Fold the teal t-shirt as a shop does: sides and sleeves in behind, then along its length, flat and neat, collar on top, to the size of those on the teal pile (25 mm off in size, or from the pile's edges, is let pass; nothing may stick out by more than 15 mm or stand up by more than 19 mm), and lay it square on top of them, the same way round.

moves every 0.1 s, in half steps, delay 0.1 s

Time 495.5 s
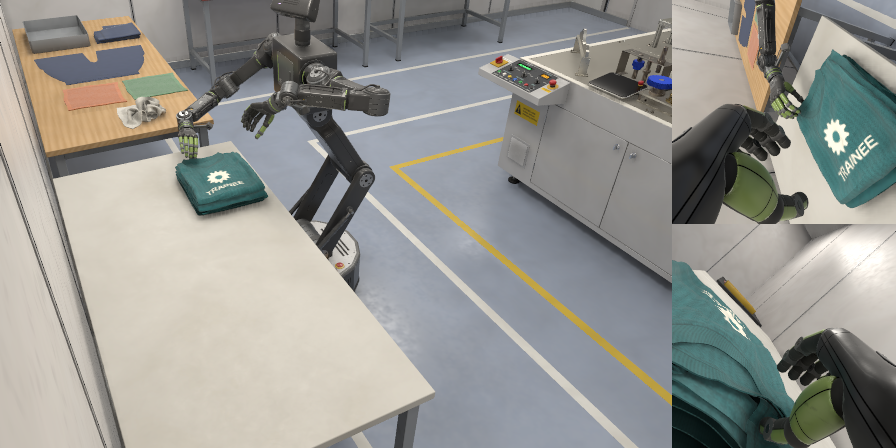C536 R359797774508571430534432435050t515514625i521580625m504579625r488580622l473582609e379765886 L429743727450583474546500411050t515485624i521421625m504421625r488420621l472418609e536704713

R497486512
R497488514
R495490514
R495490514
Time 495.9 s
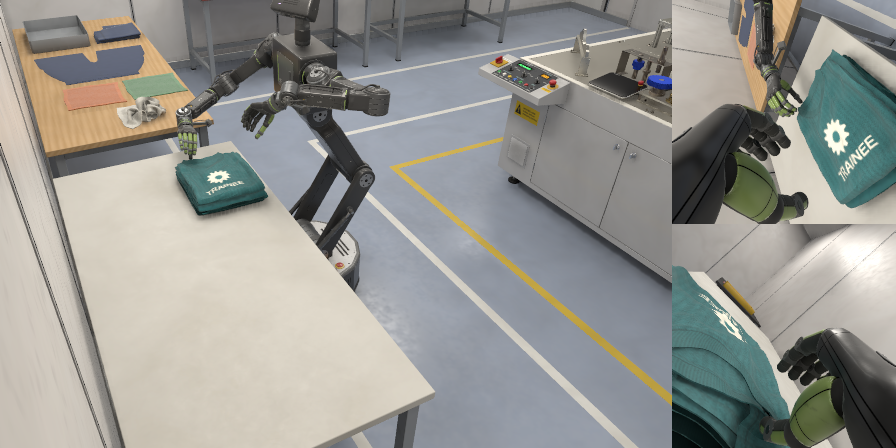C536 R358794776508571430534432435050t515514624i521580625m504579625r488580622l473582609e379764888 L429743727450582474546500411050t515485624i521421625m504421625r488420621l472418609e536704713

R495488514
R497490514
R497492512
R499494508
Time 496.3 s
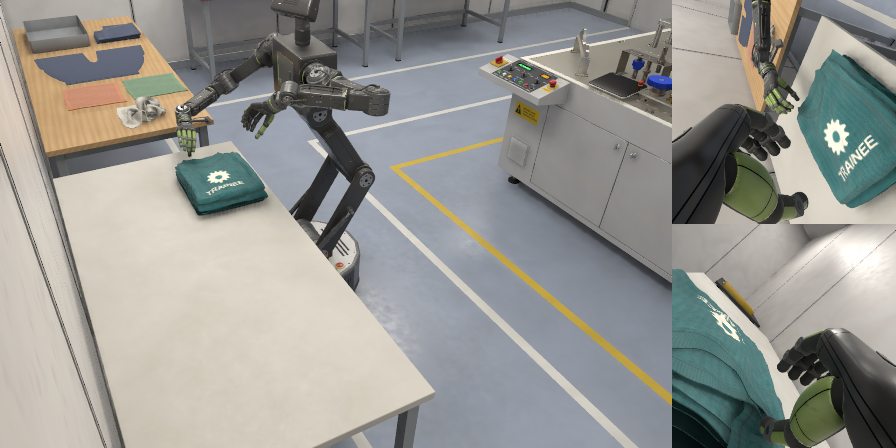C536 R356792778508571430534432435050t515514624i521580625m504579625r488580622l473582609e378762891 L429743727450582474546500411050t515485624i521421625m504421625r488420621l472418609e536704713

R498496504
hold
hold
hold
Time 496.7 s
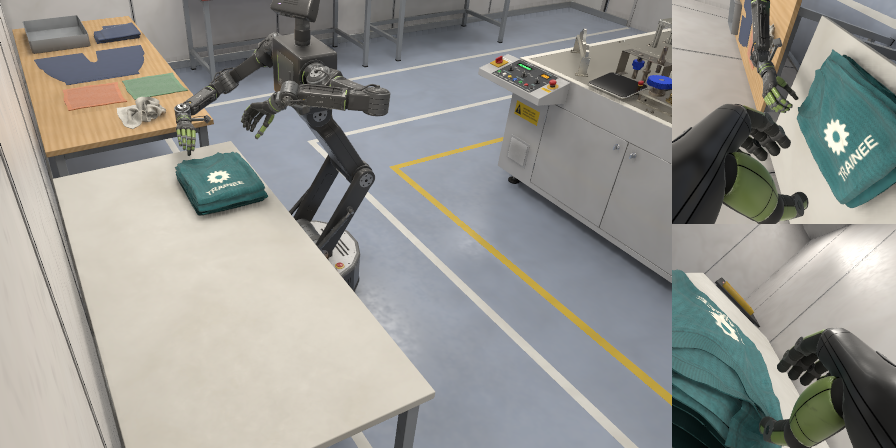C536 R356792779508571430534432435050t515514624i521580625m504579625r488580622l473582609e378762891 L429743727450583474546500411050t515485624i521421625m504421625r488420621l472418609e536704713

R499490512502500506500
R498478520503502512500
R494462531505504518500
R493452537508504521500
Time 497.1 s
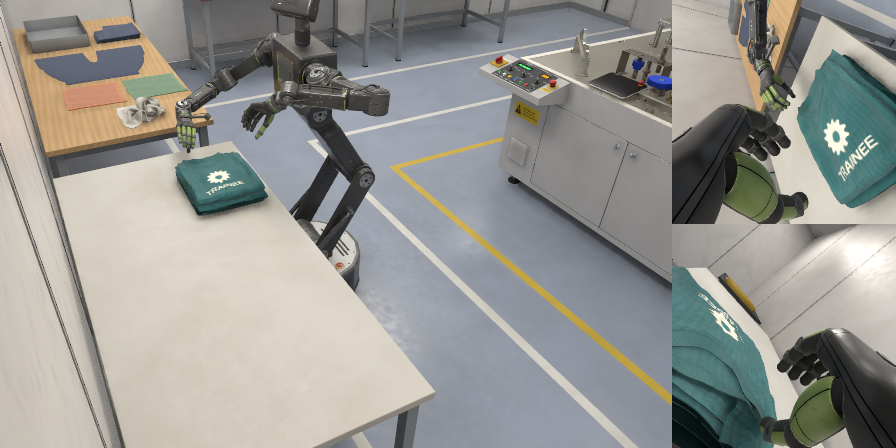C536 R355789782503573431537435433050t515514624i521580625m504579625r488580622l473582609e378760894 L429743727450583474546500411050t515485624i521421625m504421625r488420621l472418609e536704713

R491444539510502523500
R491444535510502523500
R488442531510502523500
R488440529510500521500
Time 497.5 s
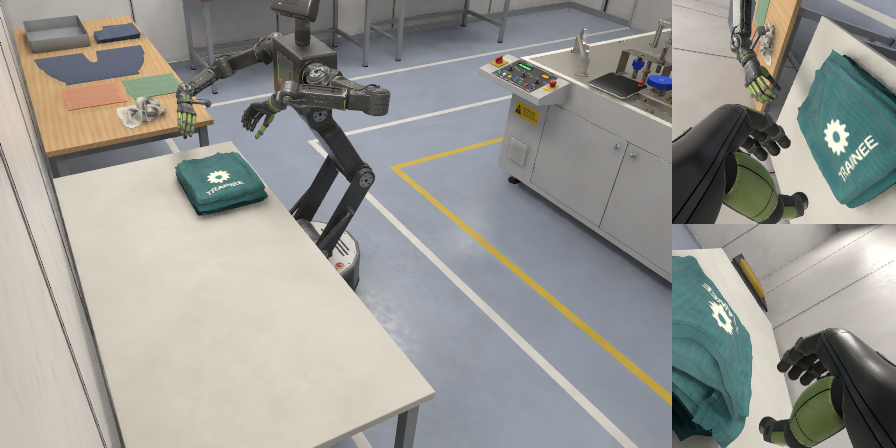C536 R352778790488577437546448428050t515514624i521580625m504579625r488580622l473582609e375750904 L429743727450582474546500411050t515485624i521421625m504421625r488420621l472418609e536704713

R488438529510500521500
R490440527509500519500
R492450521507500516500
R493464513505500512500
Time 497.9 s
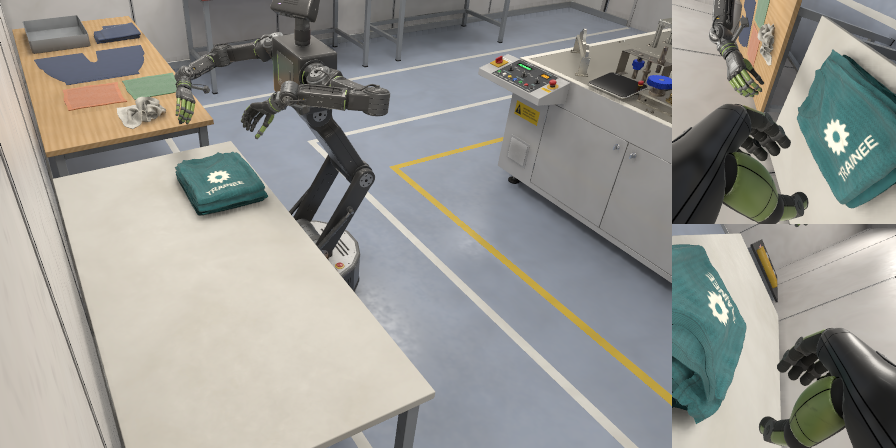C536 R349765795476578442553460425050t515514624i521580625m504579625r488580622l473582609e373738910 L429743727450583474546500411050t515485624i521421625m504421625r488420621l472418609e536704713

R496482506
R500494504
hold
hold
R508510495498500496500
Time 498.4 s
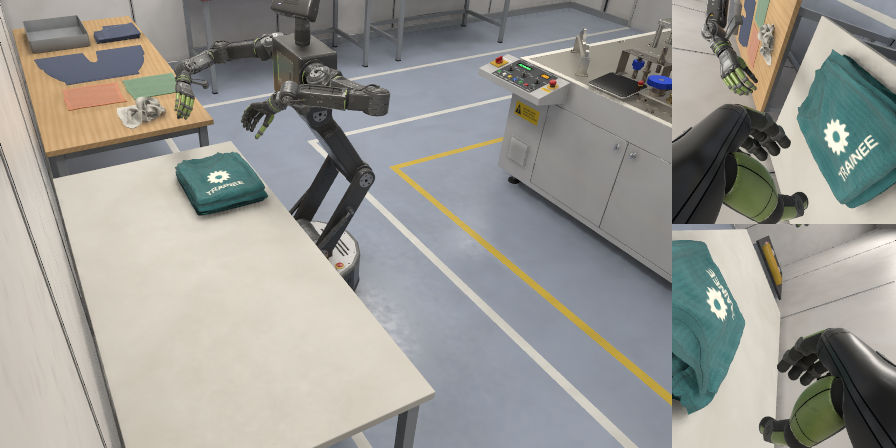C536 R348762797473578444554464424050t515514624i521580625m504579625r488580622l473582609e372735911 L429743727450583474546500411050t515485624i521421625m504421625r488420621l472418609e536704713

R513524489495500492500
R521540480493500486500
R524548474491500483500
R524556474491498481500
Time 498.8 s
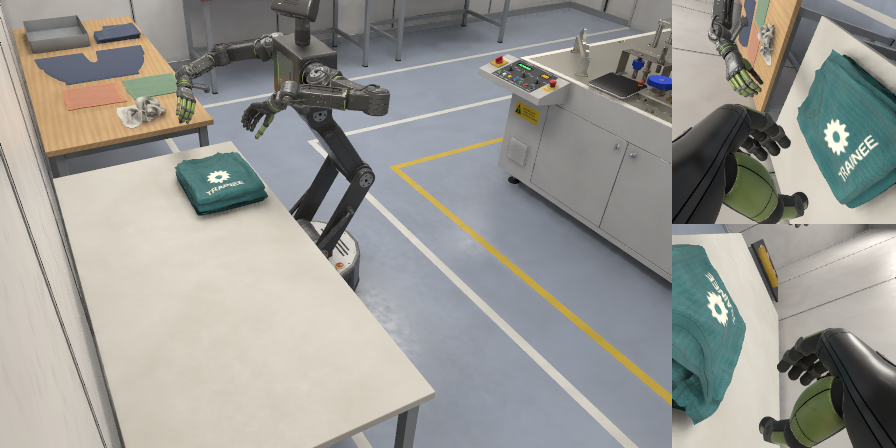C536 R350767794478578441552458425050t515514624i521580625m504579625r488580622l473582609e372739909 L429743727450582474546500411050t515485624i521421625m504421625r488420621l472418609e536704713

R522556474490498479500
R522556472490500477500
R518558471490498477500
R514558473490496477500
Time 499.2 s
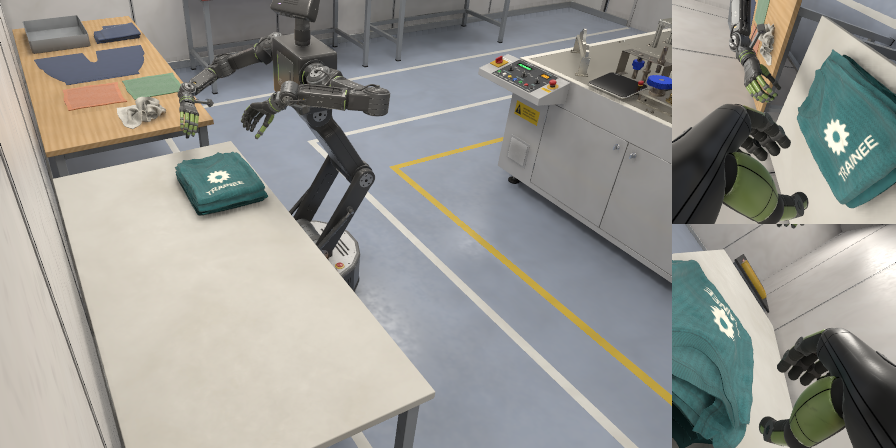C536 R356780787491576436544445429050t515514624i521580625m504579625r488580622l473582609e375750904 L429743727450583474546500411050t515485624i521421625m504421625r488420621l472418609e536704713

R514554475490496477500
R510542479493496481500
R507528485495498486500
R504512496
